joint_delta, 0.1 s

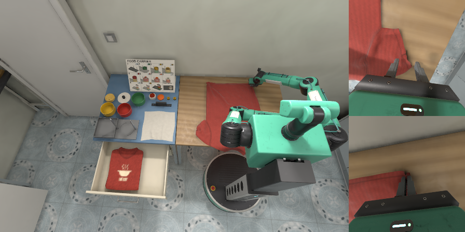R joints 79 9 -123 53 87 -45 54, 763 -98 193, 29 0 -96, 0 -100 0, 4. L joints 45 -14 -92 87 45 -96 100, 296 -234 226, 0 0 -100, 1 -100 0, 44. Torso joints 746. Base. Camera -300 485 1625, 45 7 -89, 6 -100 -5

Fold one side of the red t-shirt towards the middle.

R500500500500500500500501 L503502490497503511503500 B500500500
